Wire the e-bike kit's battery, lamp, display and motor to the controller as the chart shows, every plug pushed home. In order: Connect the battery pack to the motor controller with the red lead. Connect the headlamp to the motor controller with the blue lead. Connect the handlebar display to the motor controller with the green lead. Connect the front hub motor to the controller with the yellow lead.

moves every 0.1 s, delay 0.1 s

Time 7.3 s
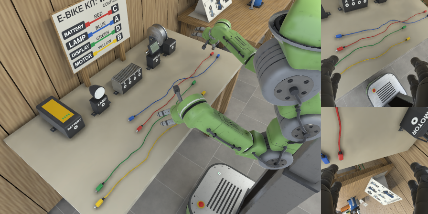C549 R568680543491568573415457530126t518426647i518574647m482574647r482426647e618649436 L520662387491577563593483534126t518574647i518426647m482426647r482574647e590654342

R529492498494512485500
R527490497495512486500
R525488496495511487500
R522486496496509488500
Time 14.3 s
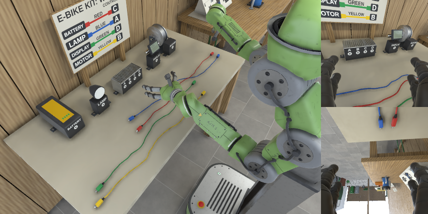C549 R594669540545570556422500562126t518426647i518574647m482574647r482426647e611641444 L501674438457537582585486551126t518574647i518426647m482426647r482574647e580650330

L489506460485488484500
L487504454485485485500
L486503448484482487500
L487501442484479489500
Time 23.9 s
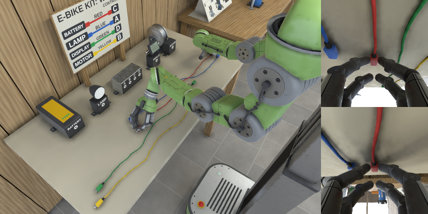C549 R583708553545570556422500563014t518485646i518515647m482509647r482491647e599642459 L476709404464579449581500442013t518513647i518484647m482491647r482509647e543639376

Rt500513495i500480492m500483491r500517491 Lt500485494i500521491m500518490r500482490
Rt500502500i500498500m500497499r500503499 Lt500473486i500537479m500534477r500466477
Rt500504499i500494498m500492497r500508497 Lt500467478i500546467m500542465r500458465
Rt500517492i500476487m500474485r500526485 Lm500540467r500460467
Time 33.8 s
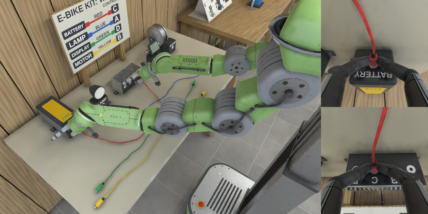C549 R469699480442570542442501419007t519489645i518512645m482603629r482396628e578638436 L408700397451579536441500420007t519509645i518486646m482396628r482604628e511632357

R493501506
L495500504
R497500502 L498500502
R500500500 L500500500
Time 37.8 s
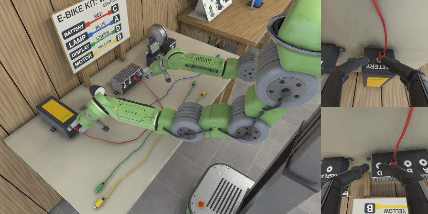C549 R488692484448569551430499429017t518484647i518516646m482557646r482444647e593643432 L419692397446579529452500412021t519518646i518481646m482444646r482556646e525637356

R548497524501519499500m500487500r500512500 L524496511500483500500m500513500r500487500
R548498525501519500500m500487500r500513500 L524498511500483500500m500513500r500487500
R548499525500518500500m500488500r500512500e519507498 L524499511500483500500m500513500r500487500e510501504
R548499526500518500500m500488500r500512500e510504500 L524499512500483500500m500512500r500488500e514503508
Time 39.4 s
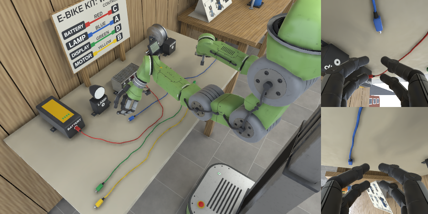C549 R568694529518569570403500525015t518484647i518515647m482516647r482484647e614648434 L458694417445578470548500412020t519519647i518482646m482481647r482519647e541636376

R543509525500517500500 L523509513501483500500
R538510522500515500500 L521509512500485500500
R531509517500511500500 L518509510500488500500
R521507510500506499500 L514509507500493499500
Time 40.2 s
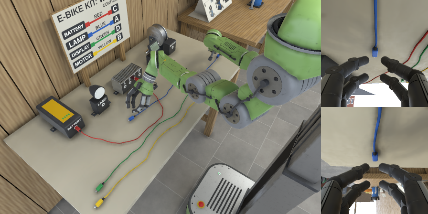C549 R590699542536569562414500550016t518484647i518516647m482516647r482484647e613648442 L470700424456578456570500428020t519519647i518482646m482481647r482519647e539631389

hold
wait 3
R500500498
hold
hold
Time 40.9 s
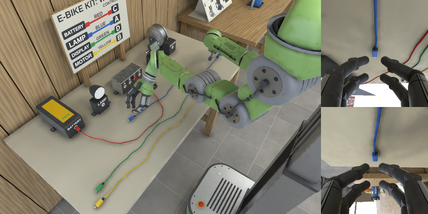C549 R589699542536569562413500550016t518484647i518516647m482516647r482484647e613648441 L470700424456578457570500428020t519519647i518482646m482481647r482519647e538631389

hold
R505504506t500498500i500503500m500502500r500498500 L495505493
R508509512 L490510487
R508515513m500502500 L489516487
R506518510500499500500 L491518490501501501500
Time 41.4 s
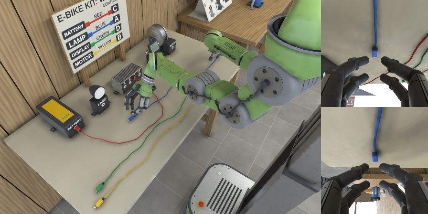C549 R591701544536569562414500550019t518483647i518517647m482517647r482483647e612648443 L468702422456579456570499428020t519519647i518482646m482481647r482519647e538631388

R504517506 L495517494
R502513501 L499513497500501500500
R501506499 L500507499
hold
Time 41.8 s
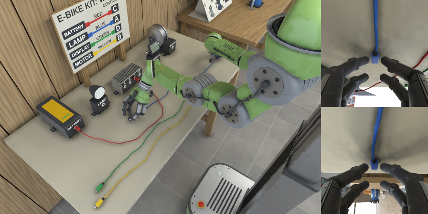C549 R592708548536569562413500550021t518482647i518518647m482518647r482482647e612648446 L465708419455578457569500428021t519519647i518482646m482481647r482519647e536633388

L501500499
R500501499 L501500499
Rt500504500i500497500m500497500r500504500 Lt500496500i500502500m500503500r500496500
Rt500506500i500495500m500495500r500506500 Lt500494500i500505500m500505500r500494500
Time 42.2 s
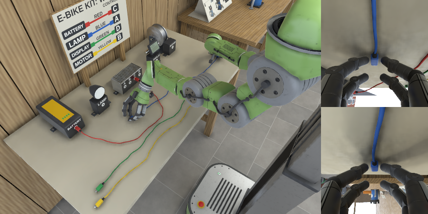C549 R592708548536569562413500550021t518482647i518518647m482518647r482482647e612648446 L465709419455578457569500427021t519519647i518482646m482481647r482519647e536633388

Rt500506500i500495500m500495500r500506500 Lt500494500m500505500r500494500
Rt500506500i500495500m500494500r500506500 Lt500494500i500505500m500505500r500494500
Rt500501500i500499500m500494500r500506500 Lt500499500i500501500m500505500r500494500
Rt500500499m500494499r500506499 Lt500500499i500500499m500505500r500494500
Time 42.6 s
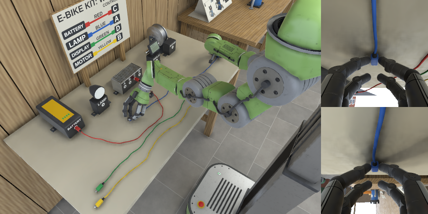C549 R592708548536569562413500550012t518488648i518515647m482513647r482488647e612648446 L465709419455578457569500427012t519513648i518486647m482487647r482512647e536633388

Rt500500499m500494500r500506499 Lm500506500r500494500
Rt500508497i500490496m500492497r500509496 Lm500506499r500495499
Rt500522490i500471485m500475485r500525485 Lt500493497i500508497m500508496r500491495
Rt500532481i500457471m500462470r500539470 Lt500480491i500527487m500525485r500474484
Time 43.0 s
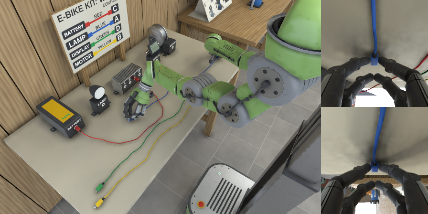C549 R592708548536569562413500550011t518488647i518515647m482507647r482494647e612648446 L465709419455578457569500427013t519514647i518485646m482492647r482506647e536633388

Rt500534477i500453465m500459465r500542465 Lt500470482i500541473m500538470r500461469
Lt500468479i500544468m500542465r500458464
Rt500532478m500460467 Lt500468479i500544468m500541466
Rt500532479 Lm500541467
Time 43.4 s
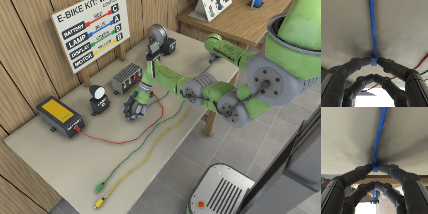C549 R592708548536569562413500550007t518491646i518514646m482505645r482496645e612648446 L465709419455578457569500427007t519510646i518487645m482495645r482504645e536633388

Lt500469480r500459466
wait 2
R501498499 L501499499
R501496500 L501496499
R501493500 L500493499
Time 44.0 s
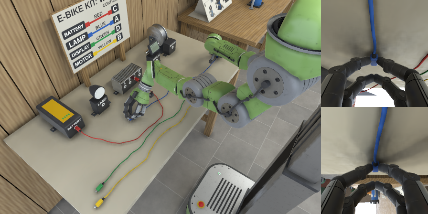C549 R592708548536569562413500549007t518491646i518514646m482505645r482496645e612648445 L465709419455578457569500427007t519510645i518487645m482495645r482504645e536633388

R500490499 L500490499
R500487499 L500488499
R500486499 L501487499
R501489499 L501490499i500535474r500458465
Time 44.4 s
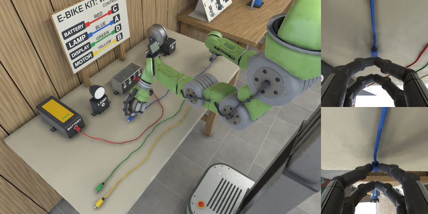C549 R592704548536569563413500549007t518491646i518514646m482505645r482496645e612648445 L465704419455579457569500427000t519504643i518495642m482495645r482504645e537633386

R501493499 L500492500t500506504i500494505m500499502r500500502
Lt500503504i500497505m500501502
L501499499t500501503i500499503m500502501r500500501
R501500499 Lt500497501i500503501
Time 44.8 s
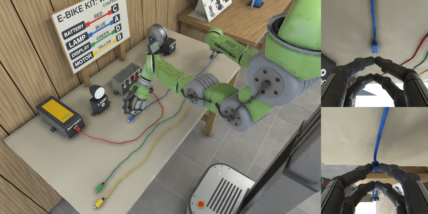C549 R592700548536569563413500549007t518491646i518514646m482505645r482496645e612647445 L465701419455579457569500427000t519507646i518492646m482492647r482506647e537632386

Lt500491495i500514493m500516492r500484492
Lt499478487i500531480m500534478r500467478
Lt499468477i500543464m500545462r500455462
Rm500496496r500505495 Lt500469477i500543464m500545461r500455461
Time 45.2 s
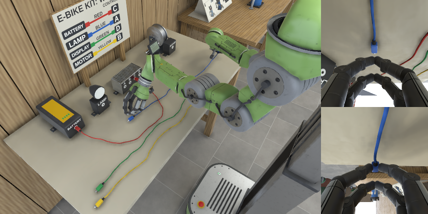C549 R592700548536569563413500549007t518491646i518514646m482505645r482496645e612647445 L465701419455578457569500427000t518504646i518495645m482495646r482505647e537632386

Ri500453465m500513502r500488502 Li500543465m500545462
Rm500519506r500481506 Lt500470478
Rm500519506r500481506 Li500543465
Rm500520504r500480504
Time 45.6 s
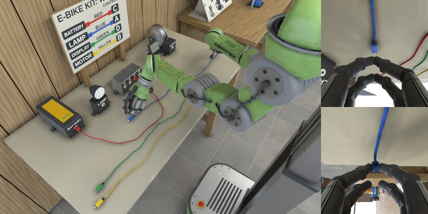C549 R592700548536569562413500550007t518491646i518514646m482519649r482483649e612647445 L465701419455578457569500427000t519503645i518495645m482496646r482505646e537632386

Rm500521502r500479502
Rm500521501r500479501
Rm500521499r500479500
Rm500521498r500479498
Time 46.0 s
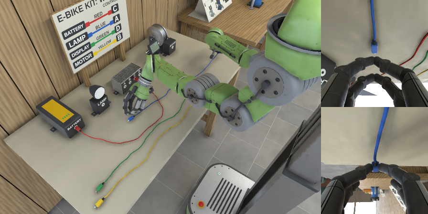C549 R592700548536569562413500550007t518491646i518514646m482543652r482458652e612647445 L465701419455578457569500427000t518503645i518495645m482496646r482505646e537632386

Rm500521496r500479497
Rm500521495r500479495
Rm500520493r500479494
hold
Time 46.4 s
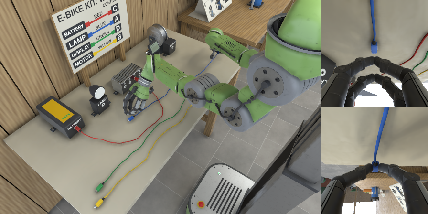C549 R592700548536569562413500550007t518491646i518514646m482569648r482433648e612647445 L465701419455578457569500427000t518503645i518495645m482496646r482505646e537632386

L503498502500499500500t500474482i500539470m500540468r500459467
L507494506500497500500t500489492i500521486m500522485r500478484
L510495510500497500500t500508500i500497499m500496498r500503498
L510499511500497500500t500514501i500487501m500486500r500513500
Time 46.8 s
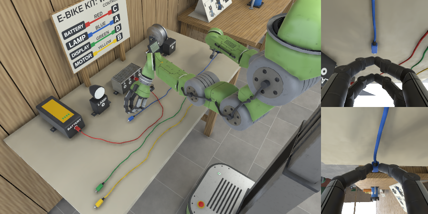C549 R592700548536569563413500550007t518491646i518514646m482579643r482422645e612647445 L467699421456578456571500429000t519505645i518495645m482495646r482505646e537631387

L508503508t500512502r500513501
L504502503m500490502
hold
hold
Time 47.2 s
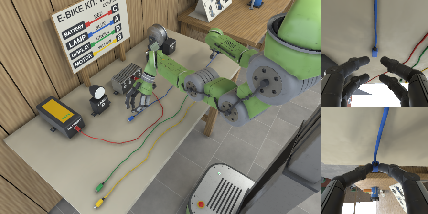C549 R592700548536569562413500549007t518491646i518514646m482579643r482422644e612647445 L470700424457578455572500431020t519518647i518483646m482482646r482518646e537630390

hold
L495505493
L489510488
L489516487
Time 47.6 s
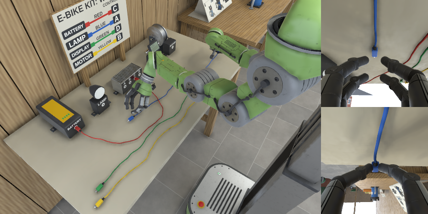C549 R593700548536569562413500550007t518491646i518514646m482579643r482422644e612647445 L468701422457578455572499431021t519519647i518482646m482482647r482519646e537630390

L491518490
L495517493
L499513496
L501507499
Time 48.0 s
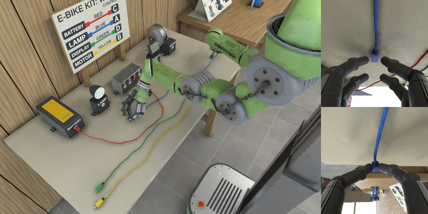C549 R592700548536569563413500549007t518491646i518514646m482579643r482422644e612647445 L465707419457578455572499431021t519519647i518482646m482482647r482519646e534631389

hold
hold
hold
Lt500495500i500504500m500505500r500495500
hold
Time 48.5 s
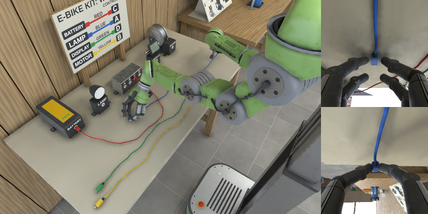C549 R592700548536569562413500550007t518491646i518514646m482579643r482422644e612647445 L465709419457578455572500431021t519518647i518482646m482482647r482519646e534632389

Lt500495500i500504500m500505500r500495500
Lt500495500i500504500m500505500r500495500
Lt500499500i500504500m500505500r500495500
Li500499500m500505500r500495500
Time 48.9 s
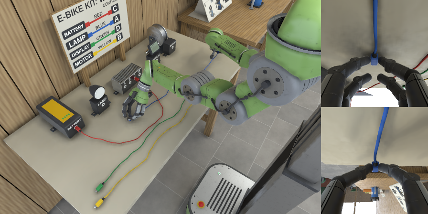C549 R592700548536569562413500550007t518491646i518514646m482579643r482422644e612647445 L465709419457578455572500431012t519513647i518485647m482488647r482512647e534632389

Li500499500m500506500r500495500
Lm500506500r500495500
Lt500498499i500503499m500502499r500499499
Lt500485493i500521491m500518489r500482490
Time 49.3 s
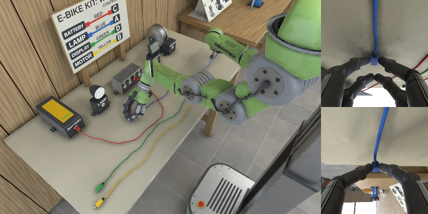C549 R592700548536569562413500550007t518491646i518514646m482579643r482422644e612647445 L465709419457578455572500431013t519513647i518485647m482494647r482508647e534632389

Lt500473485i500537478m500534475r500466476
Lt500467478i500545466m500542464r500458465
Lt500468479i500544467m500540466r500459466
Lm500540467r500459467
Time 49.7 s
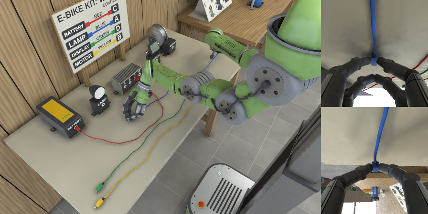C549 R592700548536569562413500550007t518491646i518514646m482579643r482422644e612647445 L465709419457578455572500431007t519510645i518487646m482496645r482505645e534632389

Lt500469480
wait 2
L500498499
L500495499
L501491499
L501488499
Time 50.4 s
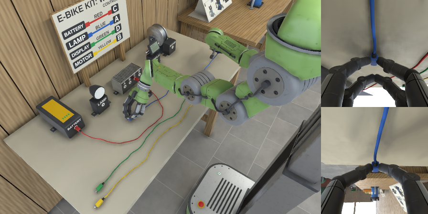C549 R592700548536569562413500550007t518491646i518514646m482579643r482422644e612647445 L465708419457578455572499431007t519510645i518487646m482496645r482505645e535632389

L501487499
L500488499
L500491499
L500495500
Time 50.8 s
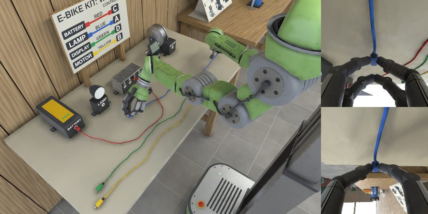C549 R592700548536569562413500550007t518491646i518514646m482579643r482422644e612647445 L465702419457579455572500430007t519510645i518487646m482496645r482505645e536631387

L501498500
hold
L501500499
hold
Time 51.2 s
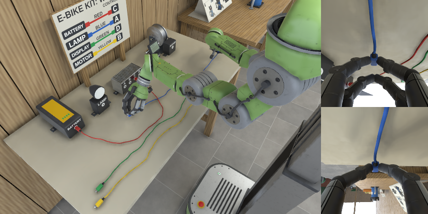C549 R592700548536569562413500550007t518491646i518514646m482579643r482422644e612647445 L465701419457578455572500431007t519510645i518487646m482496645r482505645e536631388

Li500545467m500504496r500496496
Lm500488502r500513503
Lm500481506r500519506
Lm500481505r500519505
Lm500480504r500520504
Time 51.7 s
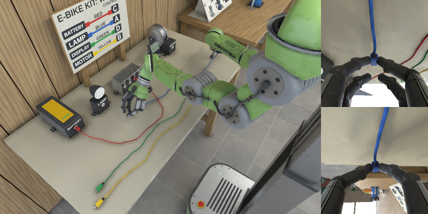C549 R592700548536569562413500550007t518491646i518514646m482579643r482422644e612647445 L465701419457578455572500431007t519510645i518487646m482483649r482519649e536631387

Lm500479502r500521502
Lm500479501r500521501
Lm500479500r500521499
Lm500479498r500521498
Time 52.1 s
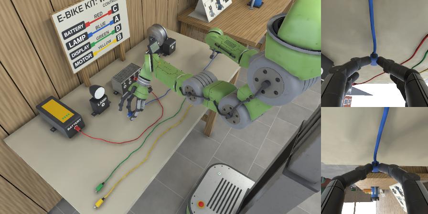C549 R592700548536569562413500550007t518491646i518514646m482579643r482422644e612647445 L465701419457578455572500431007t519510645i518487646m482458651r482543651e536631387

Lm500479497r500521496
Lm500479495r500521495
Lm500479493r500520493
hold
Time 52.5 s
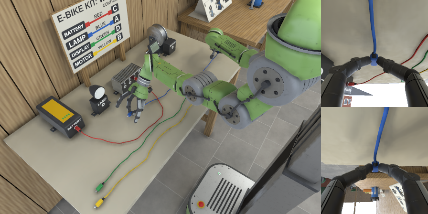C549 R592700548536569562413500550007t518491646i518514646m482579643r482422644e612647445 L465701419457578455572500431007t519510645i518487646m482433648r482569647e536631387

R498498497m500517491r500481489 L499498499m500480491r500519491
R493494494500499500500 L498493498m500482490r500518490
R485490487500496500500m500515491r500482488 L496488496500503500500m500484491r500515491
R475486479500492500500m500511491r500489491 L493485493500507500500m500489493r500511493
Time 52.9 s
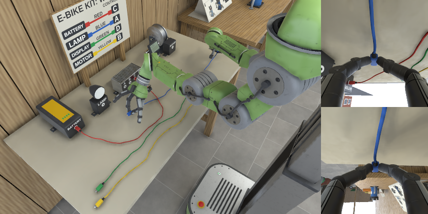C549 R590699546535569563413500548007t518491646i518514646m482594636r482405636e612647444 L464699419457579456572500430007t519510645i518487646m482410637r482590637e536631387

R467485471500488500500m500509493 L491485491500511501500m500492495
R463487468500486500500 L490488490500513501500m500493495r500506496
R461491466500485500500 L490491490500514500500
R460493467500485500500 L489493491500515500500
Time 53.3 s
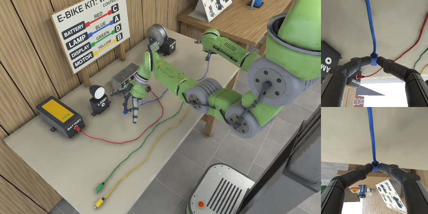C549 R576693534523569568405500532007t518491646i518514646m482604628r482397629e614647437 L460693416450578463559500419007t519510645i518487646m482399630r482600631e539633380

R460495467500485500500 L489495491500515501500
R460496466500485501500 L490496491500514501500
R460497465500485501500 L490497491500514501500
R460498466500485500500 L489498491500515501500
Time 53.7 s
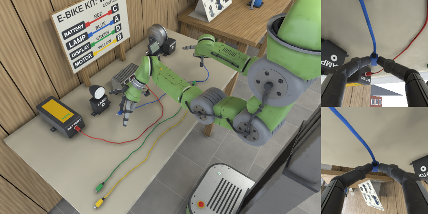C549 R558690520508569572401500511007t518490646i518513646m482604628r482397628e616647431 L455690413443578475540500409007t519510646i518487646m482398629r482601630e542637373

R460499467499485500500 L489500491500515500500
R460500467499485500500 L489501492500515500500
R459500466500485501500 L489502492500515501500
R460501467500485501500 L489502492500514501500
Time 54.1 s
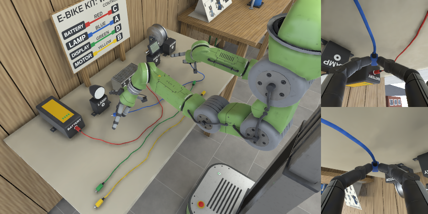C549 R541690506493569572401501489007t518490646i518513646m482604628r482397628e615647429 L450690410439578488519500402007t519510646i518487646m482398629r482601630e544639366

R460501467499485501500 L489502492500514501500
R460502467499485500500 L488503493500515500500
R459502467500485500500 L488504494500515500500
R459503468500484500500 L487504495500515501500
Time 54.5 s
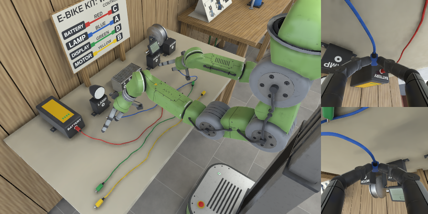C549 R523690492478569568405501468007t518490646i518513646m482604628r482397628e612647428 L445691407438578501498500400007t519510646i518487646m482398629r482601630e545641361

R459504468499484501500 L488505495500515501500
R459504469499485501500 L488506495500514500500
R459504470500485501500 L488506497500514500500
R458505470500485500500 L487507498500515500500
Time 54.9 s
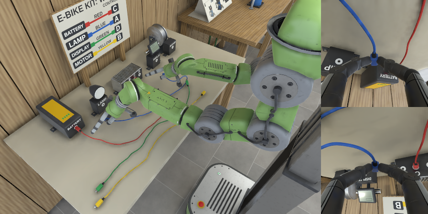C549 R504691478463569562414501448007t518490646i518513646m482604628r482397628e605646427 L439693406439578514477500403007t519510646i518487646m482398629r482601630e544642358

R458505471499485500500 L487507499500515500500
R457506472499485500500 L487507500501515500500
R457508474499485501500 L488507502501515500500
R456509476499485501500 L489507503500514501500
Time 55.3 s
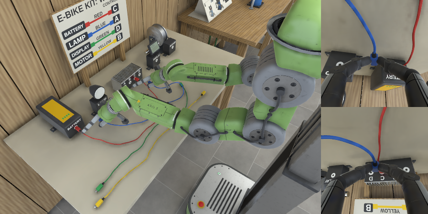C549 R485694465451570552428501431007t518490646i518513646m482604628r482397628e594644426 L433696406444578528456500410007t519510646i518487646m482398629r482601630e539642357

R459509482500486500500 L490506503500512501500
R463510489500488500500 L492506504500510500500
R473509496499491501500 L493504504500507500500
R485506501499495501500 L496503504500504500500
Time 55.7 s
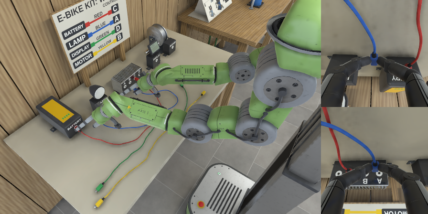C549 R468698458442570543441501419007t518490646i518513646m482604628r482397628e581640426 L429699408449578536442500419007t519510646i518487646m482398629r482601630e533641358

R494504503 L499502502500502500500
hold
L501500500
hold
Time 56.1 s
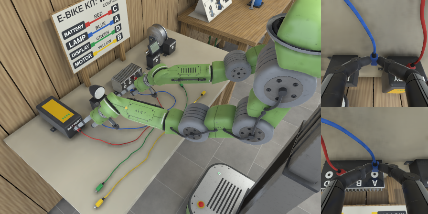C549 R465699459441570541444500417007t518490646i518513646m482604628r482397628e577639427 L428700409450578538440500420007t519510646i518487646m482398629r482601630e530640358

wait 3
R501500501
L502500500
hold
hold
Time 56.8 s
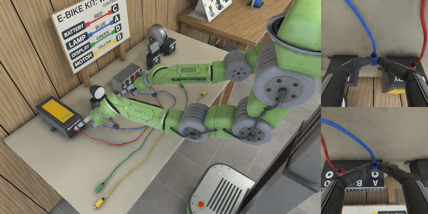C549 R465699459441570540444500417007t518490646i518513646m482604628r482397628e577639428 L428700409450578538440500420007t519510646i518487646m482398629r482601630e530640358

hold
R494500505501501500500
R488500509501502501500
R487500509500502501500
R491501507
